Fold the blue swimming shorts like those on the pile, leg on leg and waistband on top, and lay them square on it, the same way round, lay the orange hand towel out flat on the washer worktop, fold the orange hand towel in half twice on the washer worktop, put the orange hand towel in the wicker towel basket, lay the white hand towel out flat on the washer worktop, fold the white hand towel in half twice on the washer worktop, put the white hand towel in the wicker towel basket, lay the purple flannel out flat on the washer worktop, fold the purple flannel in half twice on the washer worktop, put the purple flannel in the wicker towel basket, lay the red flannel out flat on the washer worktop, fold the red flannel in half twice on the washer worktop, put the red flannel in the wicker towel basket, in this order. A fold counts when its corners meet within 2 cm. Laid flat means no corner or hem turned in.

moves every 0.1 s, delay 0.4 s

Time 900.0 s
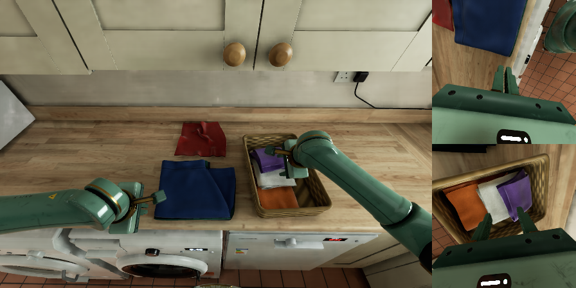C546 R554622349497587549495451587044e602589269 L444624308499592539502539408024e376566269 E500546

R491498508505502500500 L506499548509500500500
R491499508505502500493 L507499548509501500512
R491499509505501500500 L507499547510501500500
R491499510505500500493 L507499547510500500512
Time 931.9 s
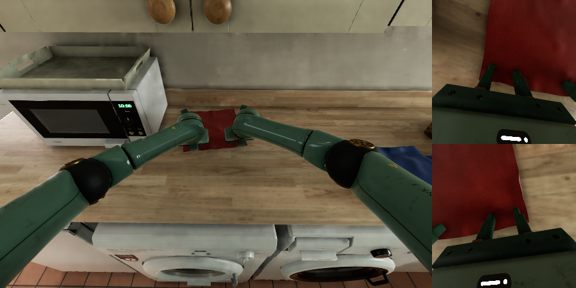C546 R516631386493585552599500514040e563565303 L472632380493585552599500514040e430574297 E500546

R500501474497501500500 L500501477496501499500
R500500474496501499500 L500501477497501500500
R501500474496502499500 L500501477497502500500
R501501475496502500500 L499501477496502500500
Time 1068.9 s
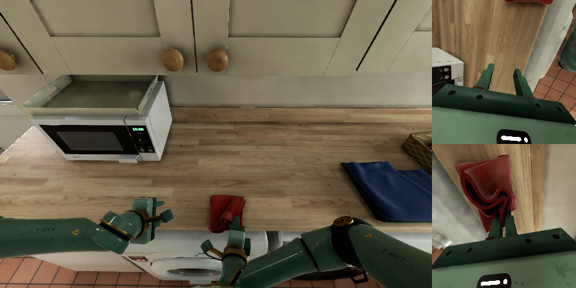C546 R516658313512542590505409542007e569598278 L451641311514582556501557418043e377572265 E500546

L509499502497501498497
R501500500 L520498505494502496500
R501500501501500500500 L529497508492502495494
Re497499502 L534497509490503495487
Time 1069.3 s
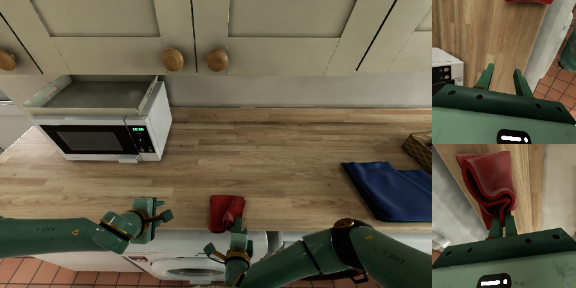C546 R517659313511541591505409541007e569598278 L451641311514582556501557418043e377572265 E500546

R501500500 L536497509489503494500
R501500500501500499500 L536497508489503493494
L536498507489504493500e522497524
R500500500501500500500 L536499507489504493494e523497523
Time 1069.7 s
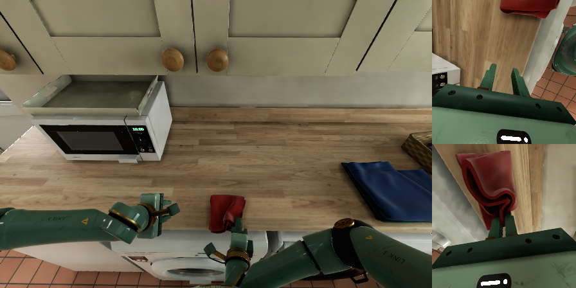C546 R517659313511540591505409540007e569598278 L460641314521585548502549413027e383573272 E500546

R501500500 L536500507490503493500e523499519
R501500500502500500500 L536500506490502492495
R501499500 L535501505490501491500
L535502504490501491500
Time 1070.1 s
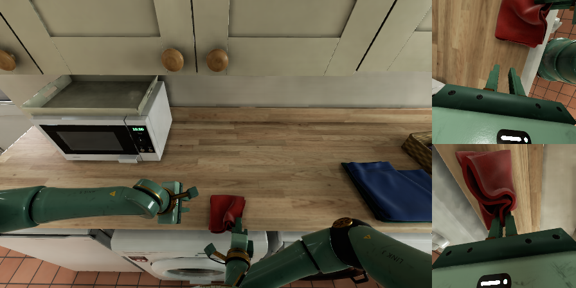C546 R517659313512540591504408539007e569598278 L476640318531589532501534406015e393573283 E500546

R501500500501500500500 L535503504490501491500
L534505504489502491490
R501500499502500499500 L533506503489502491500
R501500499 L532508502490501492500
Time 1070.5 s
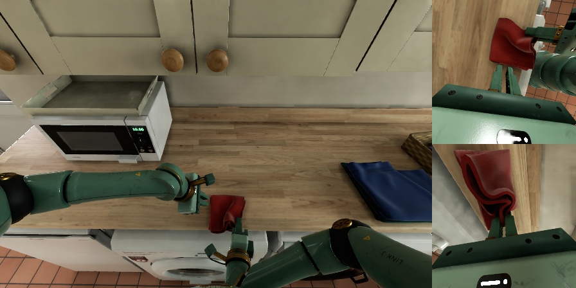C546 R518659313512538592505408538007e569598278 L491641321543589518502519402010e403574289 E500546

R502500500 L531513500492500494500
R502500501502500500500 L530518499493500497500
L523520499495500499500
R501500500 L515520499496500499500
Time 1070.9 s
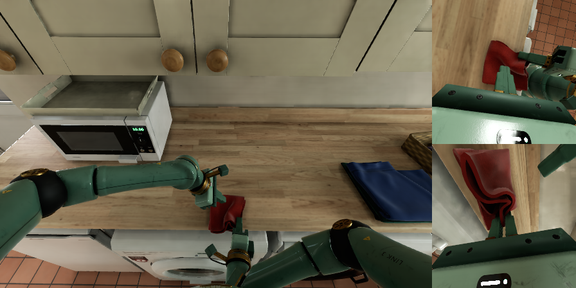C546 R518659313512536592504407536007e568599277 L506644323554584503501503400000e415578292 E500546

L507518499
L502514499
L500508499
hold
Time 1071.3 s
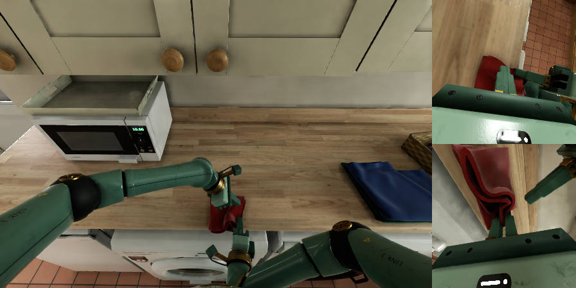C546 R518659313512535593504406535007e568599277 L517651323558581495501493400000e427583292 E500546

L500500500
hold
hold
L499502500
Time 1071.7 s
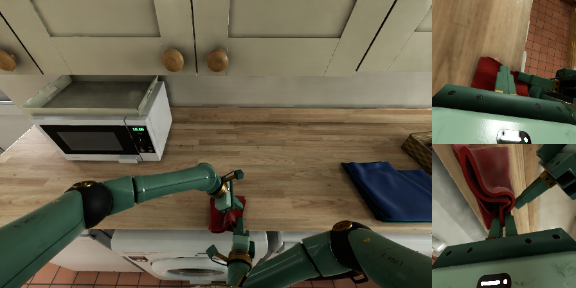C546 R519659313512535593504406535007e569599277 L519656323558581494501492400000e430585290 E500546

L499504499
L499505499
L498505499
L498505499
L498505499
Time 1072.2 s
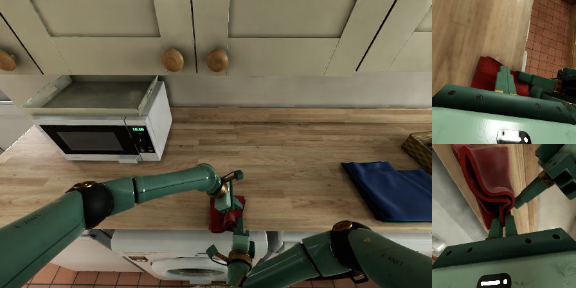C546 R519659313512535593504406535007e569599277 L518657323558581494501492400000e430585290 E500546

L499503499
hold
hold
hold
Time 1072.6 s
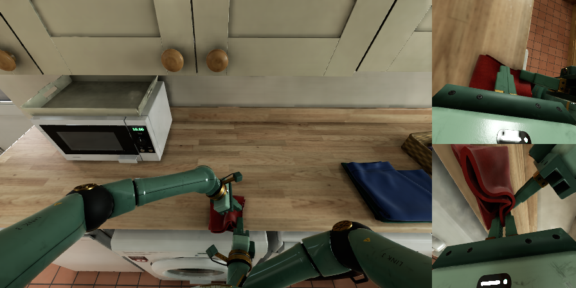C546 R519659313512535593504406535007e569599277 L518659323558581494501492400000e430586290 E500546

hold
hold
hold
L500501499
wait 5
R500500498 L500501498
R500500497 L500501497
R500500495 L500500495
R500500494 L500500494
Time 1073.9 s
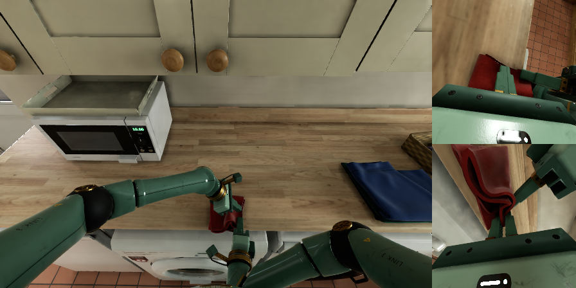C546 R519659313512535593504406535007e569599277 L518660322558581494501492400000e430587289 E500546

R500500494 L500501493
R500499494 L500501493
R500499494 L500501493
R500500495 L500501494
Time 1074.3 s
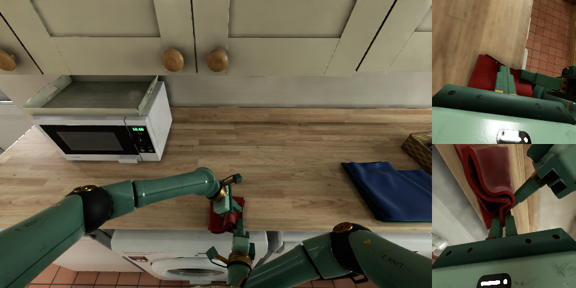C546 R519659312512535593504406535007e569600276 L518660321558581494501492400000e429587289 E500546

R500500495 L500501495
R500500496 L500501495
R500500497 L500501496
R500499497 L500501497
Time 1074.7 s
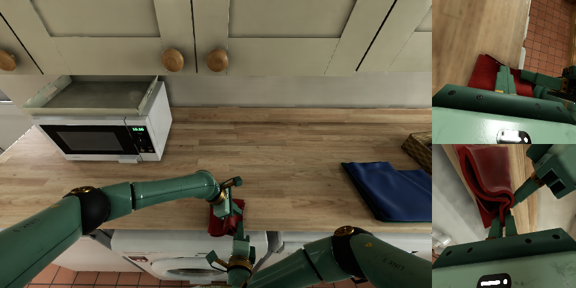C546 R519659309512535593504406535007e569601274 L518660319558581494501492400000e428587288 E500546

hold
hold
hold
R500497498501500500515
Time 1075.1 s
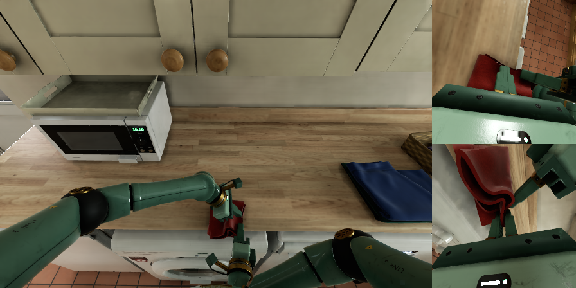C546 R519659308512535593504406535007e569601273 L518660317558581494501492400000e427587288 E500546

R500495495501500500529
R499496491499500500500
R499497488498500500512
R498499486e500503496
R497502486499499500511
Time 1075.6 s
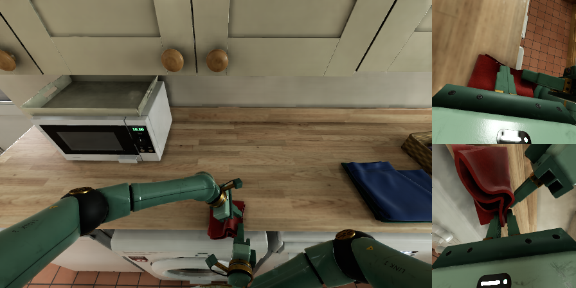C546 R519658307512534593504406534037e570601273 L518660317559581494501492400000e427587288 E500546

R497505488498498500500
R498507492499498500509
R498510496500498500500
R498512498500498500504
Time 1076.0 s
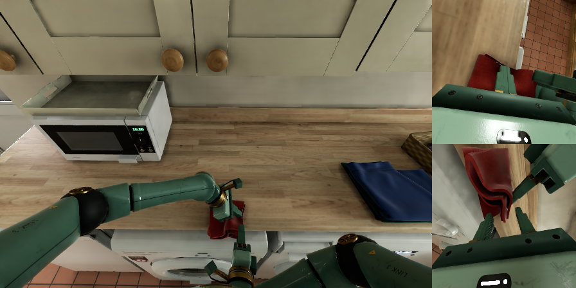C546 R518658301511537592504407537060e570603271 L518660317559581494501492400000e427587288 E500546

R499511500501499500500
R500509502
R500506502
R500504502500500500500
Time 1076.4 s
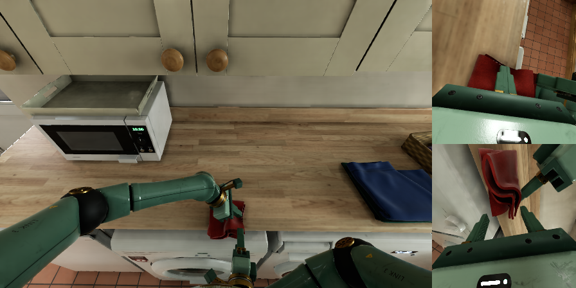C546 R517662299508537592503407537073e569603270 L517660317558581494501492400000e427587288 E500546

R501503501
hold
R500500500
hold
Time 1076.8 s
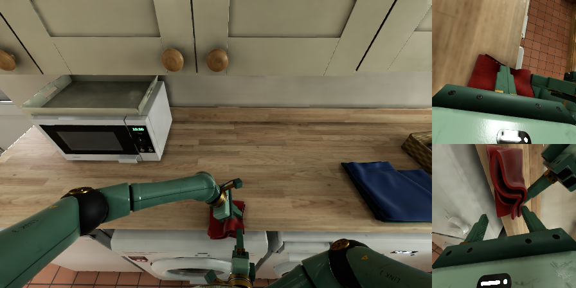C546 R517665300508536593503407536073e567604269 L517660317558581494501492400000e427587288 E500546

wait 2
R502497501502500500507
R503495503503500500514
R504494506504500500500
R504494509504500500500
R503496510504500499500
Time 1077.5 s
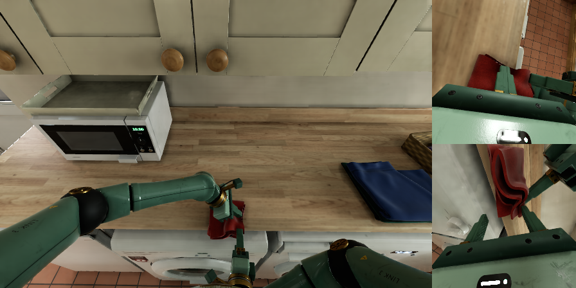C546 R517665300508536593503407536073e567604269 L517660317559581494501492400000e427587288 E500546

R502498511505500499500
R501498511505500500500
R501498511504500500490e496497506
R501496510503500499500
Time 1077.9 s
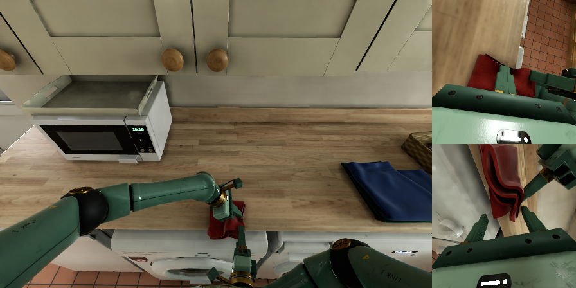C546 R519663303508532595503405531084e568604270 L517660317559581494501492400000e427587288 E500546

R501493508502500499474
R501492504499500500500
R501492502496500501489
R500493500494500501500
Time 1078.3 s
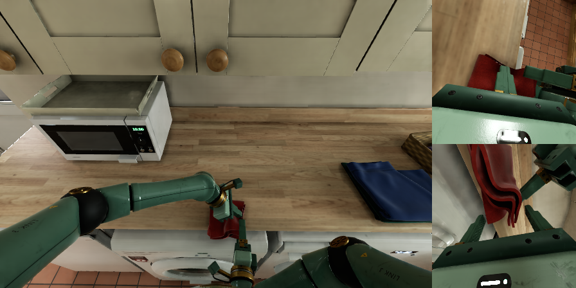C546 R519662308509524597502403524076e566603272 L517660317558581494501492400000e427587288 E500546

R500495499494500501495
R500498500495500500500
R500499500496500500500
hold
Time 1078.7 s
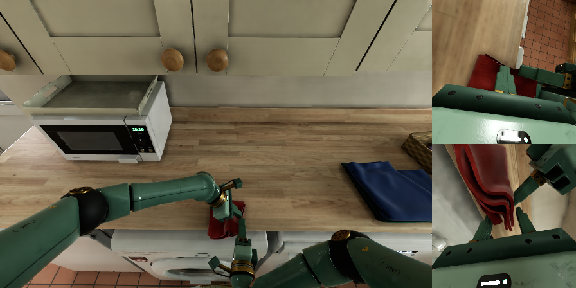C546 R520659310508527596502404527050e569600275 L517660317559581494501492400000e427587288 E500546

hold
hold
R500501499501500500500
R501502499502500500500
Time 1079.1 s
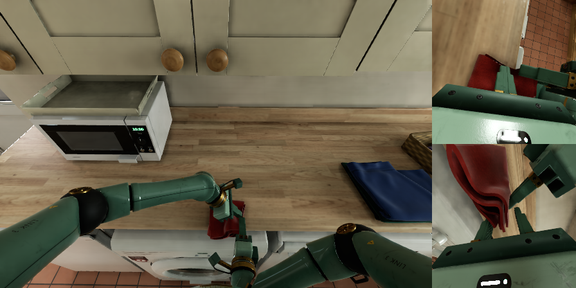C546 R520658310508534594503406534045e571599276 L517660317559581494501492400000e427587288 E500546

R501502499504500500500
R500503499504500500500
R500503498504500499500
R500503499504500499497
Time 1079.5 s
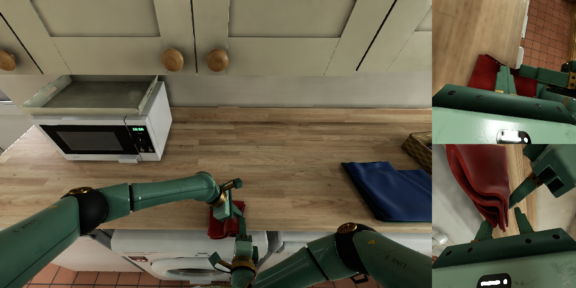C546 R520659310508533594503406533045e571600276 L517660317558581494501492400000e427587288 E500546

R500503499504500500500
R499503499504500500500
R499504499504500499497
R499504499504500499495
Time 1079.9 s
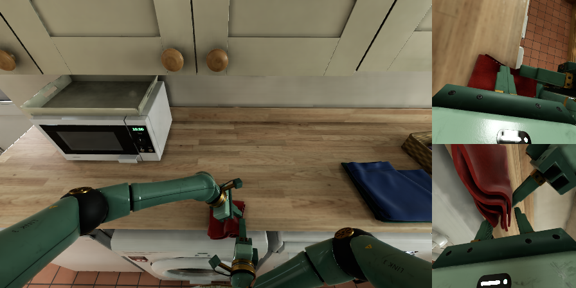C546 R520660309509529595502404528045e569601274 L517660317558581494501492400000e427587288 E500546

R499504498503500500500
R499503498502500500493
R498502499
R497502499501500500497
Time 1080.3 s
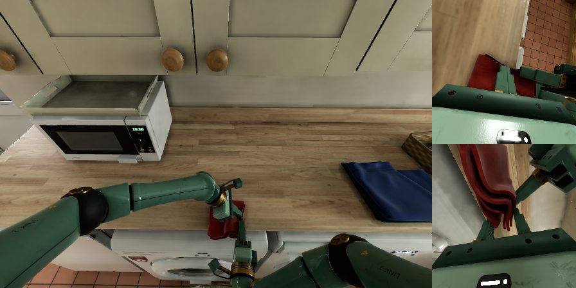C546 R520662309509522597501402522037e566603270 L517660317558581494501492400000e427587288 E500546

hold
R498501499
hold
hold
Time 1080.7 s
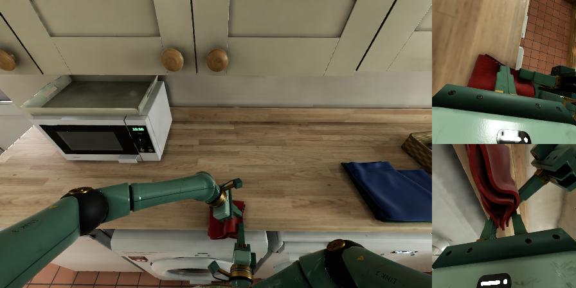C546 R519663309509519598501402519027e564604269 L517660317558581494501492400000e427587288 E500546

hold
R500502499499500501523
R500503498499500502540
R500503499499500503521
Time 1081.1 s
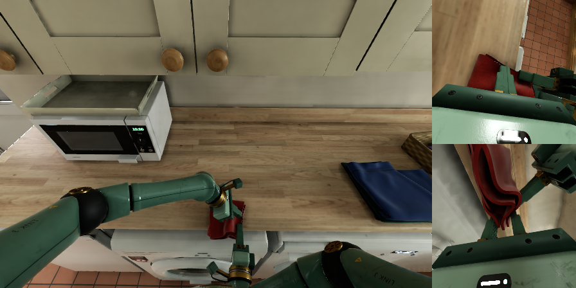C546 R518663308509518598501402518027e564605269 L517660317558581494501492400000e427587288 E500546

R500502499499501504500
R500500500498501504500e500498504
R500499501497501504500
R500498503496501505500
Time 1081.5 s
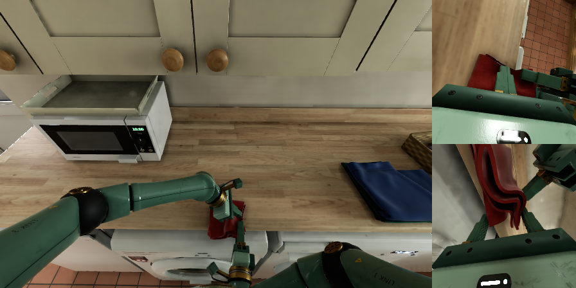C546 R518664308509520598504402519068e564605268 L517660317558581494501492400000e427587288 E500546

R500498502496501505500
R500498503496501505500
R499498503496501505500
R499498502497501504500
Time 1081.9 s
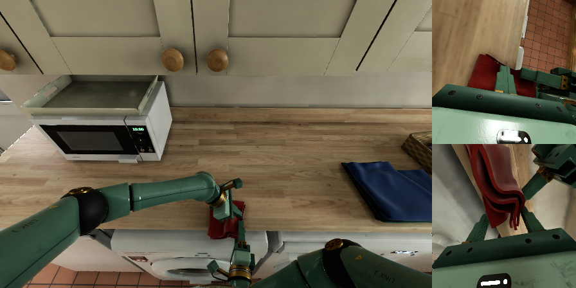C546 R518664308509525597511403524068e565604270 L518660317559581494501492400000e427587288 E500546

R500499501497501504500
R500502501498501503500
R500505501498501502500
R499507500
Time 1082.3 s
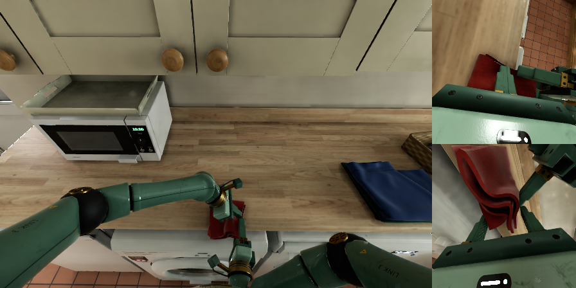C546 R518663309508530595518406529068e567602272 L517660317558581494501492400000e427587288 E500546

R499507500499501501500
R499505498501500501500
R500503497504500500500
R499502496505500500500
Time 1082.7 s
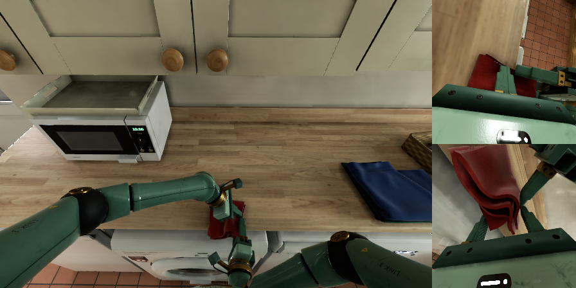C546 R518665310508533594521407531068e567602273 L517660317558581494501492400000e427587288 E500546

R499501495505500500500
R500500496505500499500
R500500497505500499500
R500500498504500500500
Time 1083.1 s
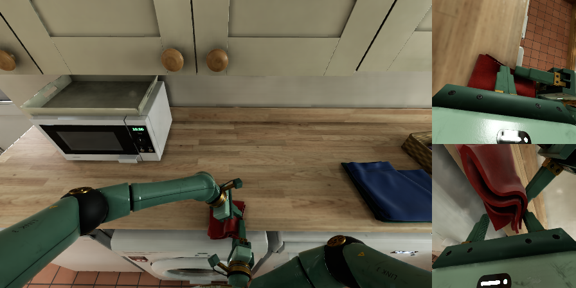C546 R517667309509530595522406527068e565604270 L517660317558581494501492400000e427587288 E500546

R500500498502500500500
hold
hold
hold
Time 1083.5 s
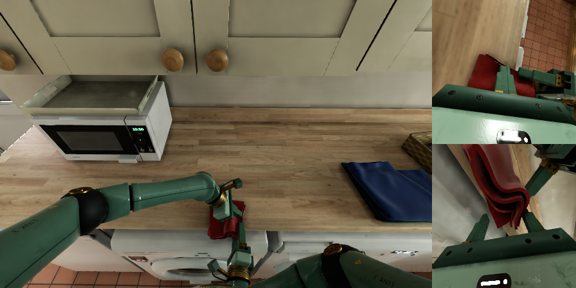C546 R518667308509523597522405520069e563606267 L517660317558581494501492400000e427587288 E500546

hold
R500500500
R500500501
hold
R500500500
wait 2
R500498498500500499500
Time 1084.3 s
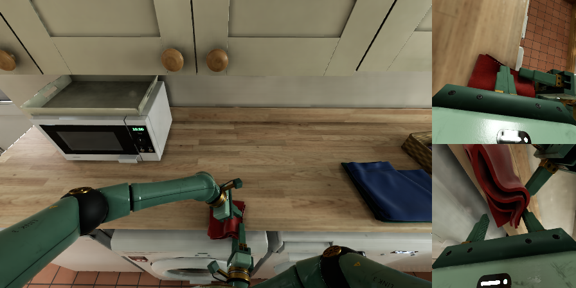C546 R518668308509522597522404520069e563606267 L517660317558581494501492400000e427587288 E500546

R500496496500499497503
R501494493500499496500
R501493492500499496500e503499501
R501494490498499496500
R501495489497499495496
R501497488496499495500
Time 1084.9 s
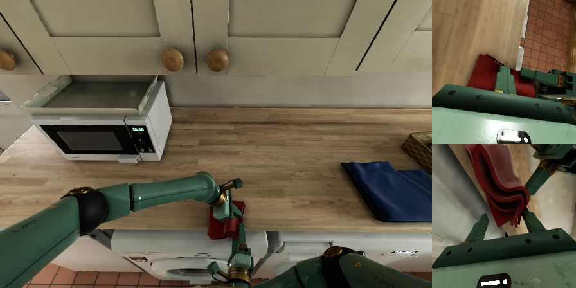C546 R518666306509522597519404520072e564606266 L518660317559581494501492400000e427587288 E500546

R501496489496499496495
R502495492496499496500
R503494496497499496491
R502492501497499496500
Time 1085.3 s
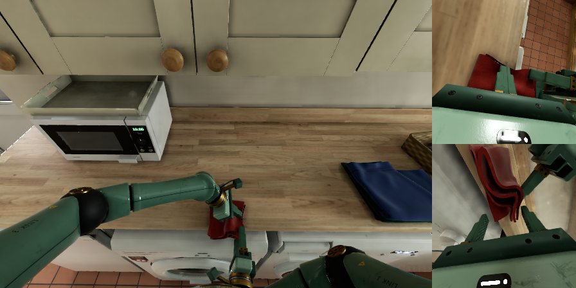C546 R518664302509525596512404524068e566606266 L517660317559581494501492400000e427587288 E500546

R502490503497499497494
R502492506497499498500
R501494508498499499495
R501494507498500500500
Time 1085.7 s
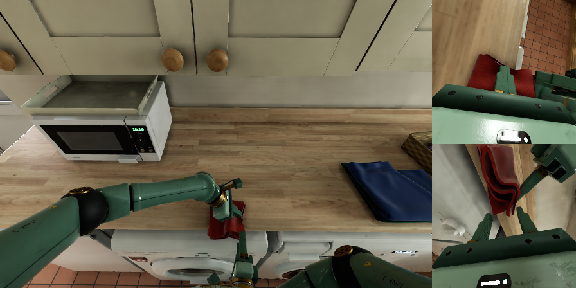C546 R519662299509530595506405529053e570605268 L517660317558581494501492400000e427587288 E500546

R501493505498500500496
R500493503498500500500
R500493502e502496506
R500493501
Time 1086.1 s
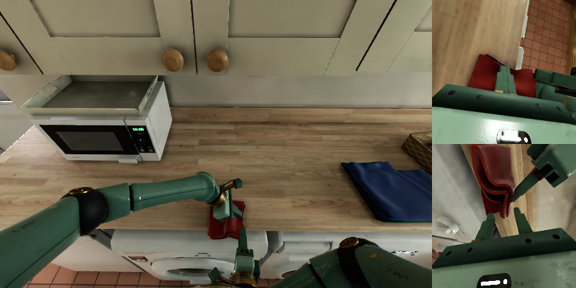C546 R520659302508533594503406533042e572602271 L517660317558581494501492400000e427587288 E500546

R500495500499500500500
R500497499
R500499500500500500497
hold
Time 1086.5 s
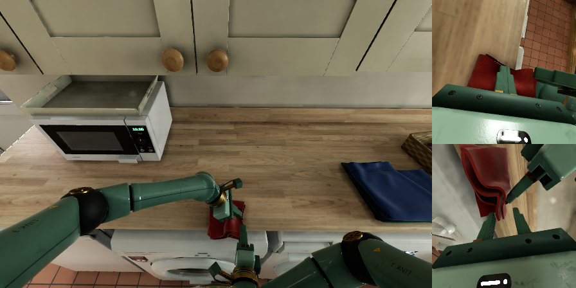C546 R520656303508535593503407535038e573600273 L517660317558581494501492400000e427587288 E500546

hold
hold
hold
R500499498
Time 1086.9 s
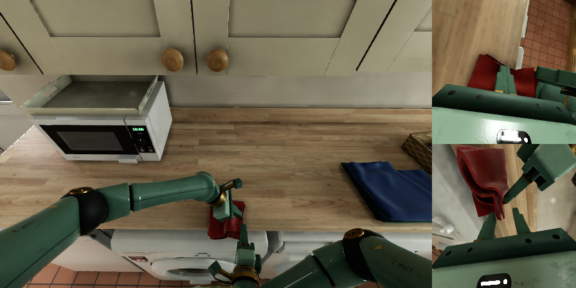C546 R520655303508536593503407536035e574600273 L517660317558581494501492400000e427587288 E500546

R500499497
R501499497
R501499498
R500499498
R500499498
R500499498
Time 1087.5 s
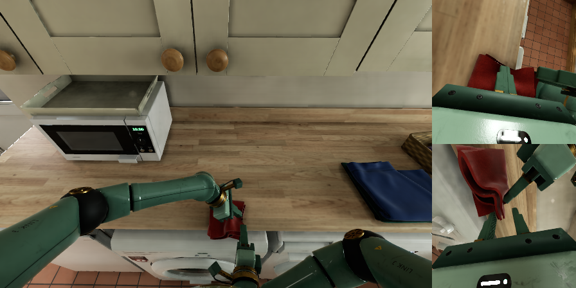C546 R520654303508536593503407536035e574600273 L517660317558581494501492400000e427587288 E500546

hold
hold
hold
hold
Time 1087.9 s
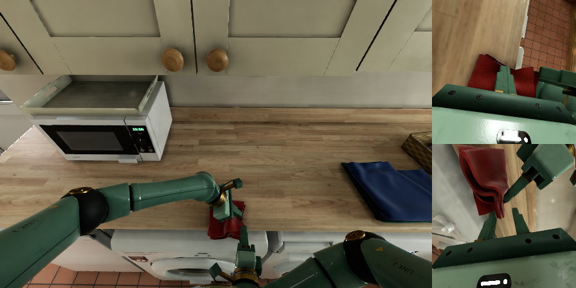C546 R520654302508536593503407536035e574601272 L517660317558581494501492400000e427587288 E500546

R500498501501500500500
R500496502502500500500
R501496503503500500500
R501496504504500500500
R501496505504500499500
R500496506503500499500
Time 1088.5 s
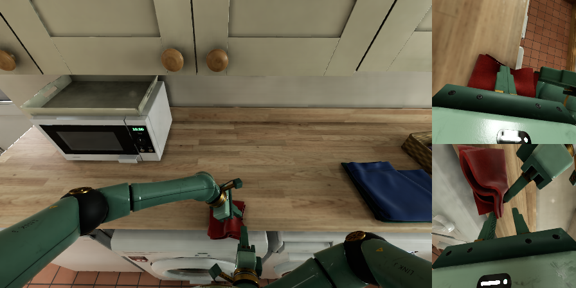C546 R520654302508535593503406535035e575601272 L517660317558581494501492400000e427587288 E500546

R500497506502500500500
R501499506502500500500
R501500506
R501500506
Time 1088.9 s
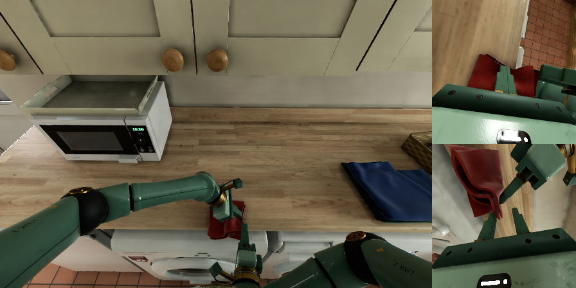C546 R520652304508530595502405530035e574601272 L517660317558581494501492400000e427587288 E500546

R500500505
R500500504
R500500503
R501500503
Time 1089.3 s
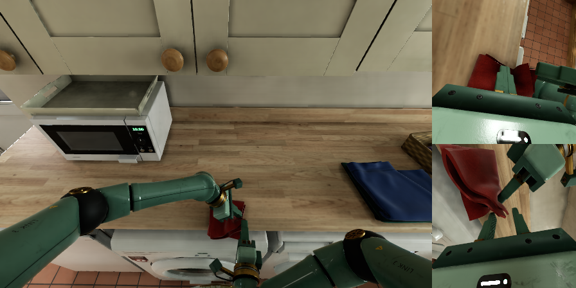C546 R520652307508528596502404528035e574600274 L517660317558581494501492400000e427587288 E500546

hold
hold
hold
hold
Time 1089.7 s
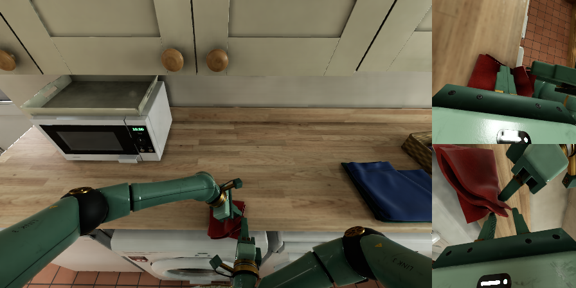C546 R521652308508528596502404528035e574599275 L517660317558581494501492400000e427587288 E500546

R500502496500500500503
R500504491499499500506e499501499
R501505487
R502507486498498500505
R503509485496497500500
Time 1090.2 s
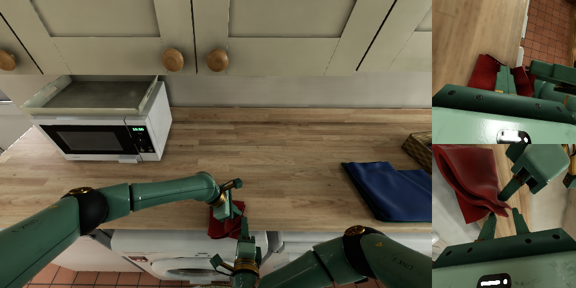C546 R521652309508528596502404528035e574600274 L517660317558581494501492400000e427587288 E500546

R503509485495497501505 L500499499
R502509487495496501500 L497492500501500501500
R502508489494496500503 L492483501502500502510
R502506492495497500500 L486476503505500503507
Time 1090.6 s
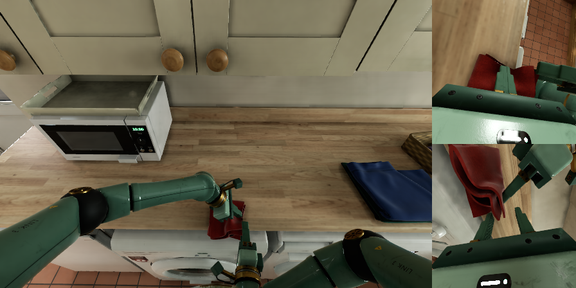C546 R521655303506531595501405531046e575600273 L518660317558581494501492400000e427587288 E500546

R502505495496497500500 L480474503509499504504
R501503497 L475475499512499505500
R500500499 L472478495513500506506
L473485492513500506500
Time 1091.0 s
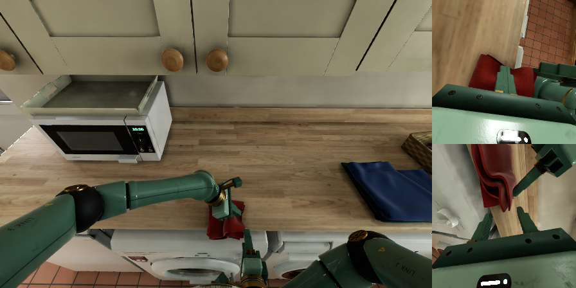C546 R522658298501539592500408539054e577600273 L515655317557582496501494400008e421584290 E500546

L476491492514500505504
L480497491514499504500
L483500490515499504505
L485502489515499503500
